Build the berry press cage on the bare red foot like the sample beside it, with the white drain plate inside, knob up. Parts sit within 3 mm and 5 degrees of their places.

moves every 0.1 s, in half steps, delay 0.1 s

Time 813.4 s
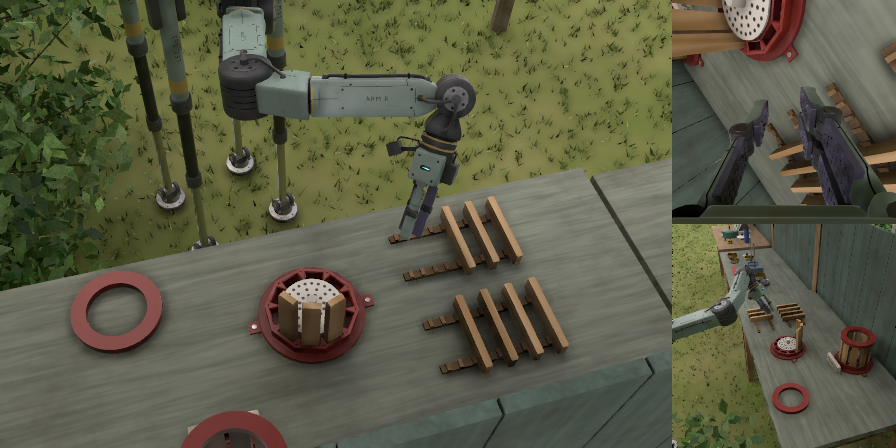C555 R545779445479581445545558568030e469740490

R573554587501550428500
R571550583505548430500
R561544571507540440500
R549540557507532452500e506554492
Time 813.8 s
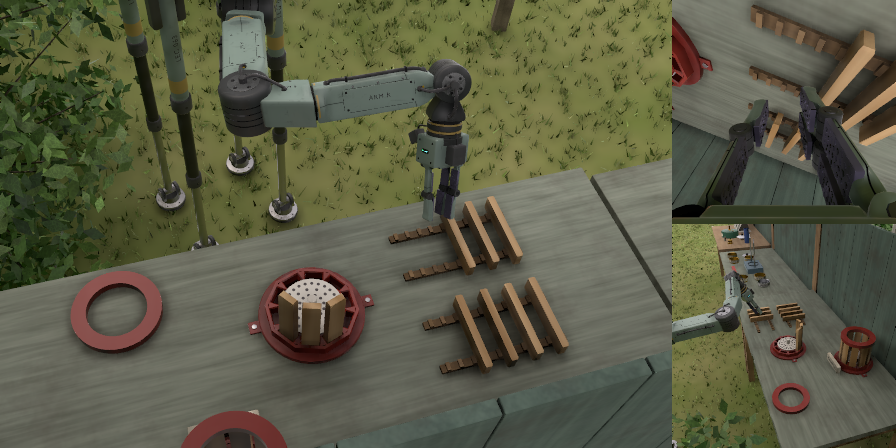C555 R560790463503584446587525543030e469750487

R528532534506520472500e504532496
R514524518504510486500
R506514508504504494500
hold
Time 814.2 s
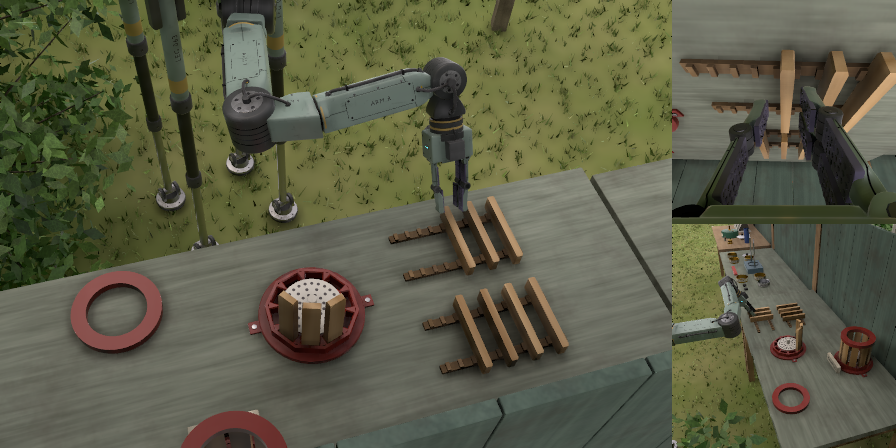C555 R568797472515584448596500528030e471759486

R500500500500500500500
hold
R500502498
R500510498
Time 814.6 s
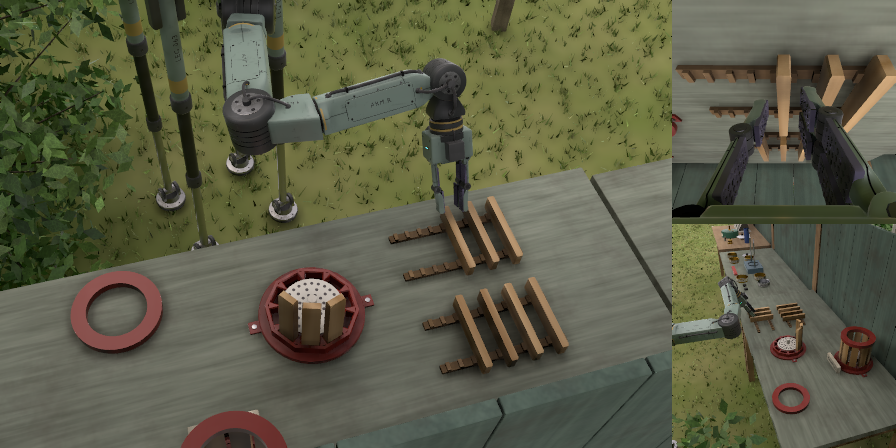C555 R568797472515584448596500528030e471759486

R498524500
R498536500
R500542500
R500534500
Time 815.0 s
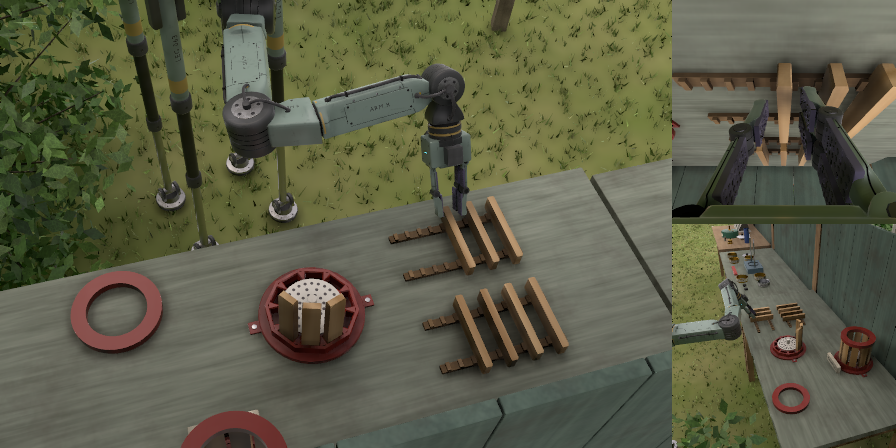C555 R567801472515584448596500528030e470761486

R500524502500500500470e500504500
hold
R500500500
hold
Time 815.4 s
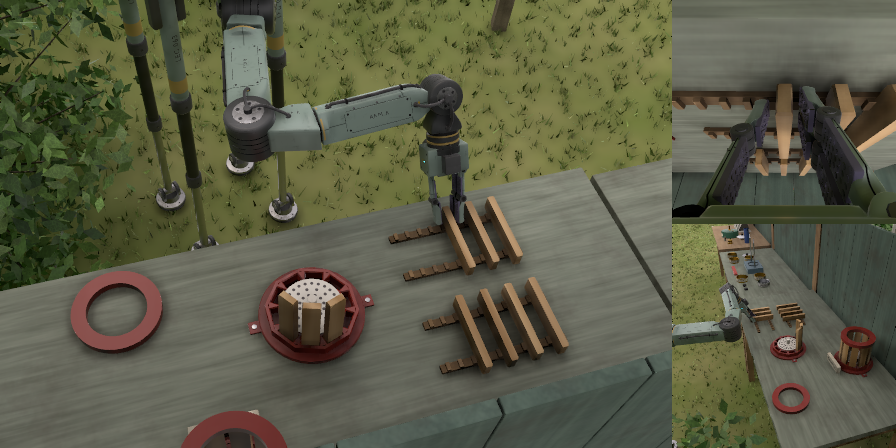C555 R568807472515584448596500528026e470763486

hold
hold
hold
hold
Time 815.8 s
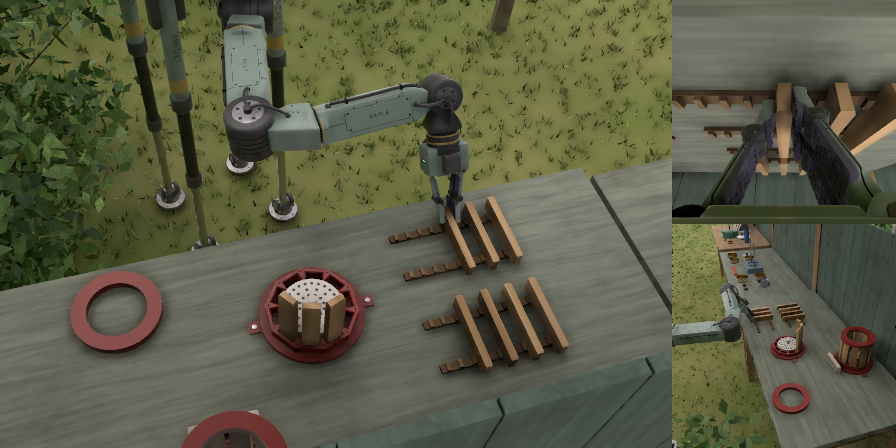C555 R567807472515584448596500528013e470763486

R500490500
R496478500498498502500
R484464500496490506500
R466458500492480512500
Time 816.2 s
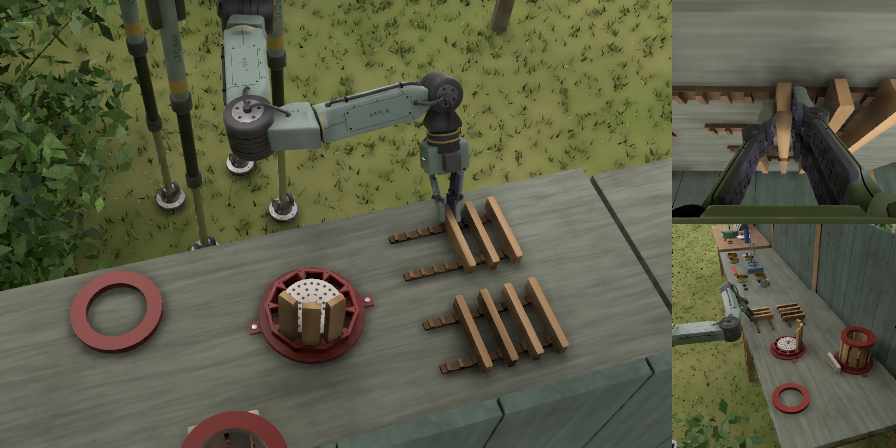C555 R567804472515584448596501529013e469761486

R440454499488464522500
R416452495482448532500e412446509
R400450489478436540500
R394450485474432546500
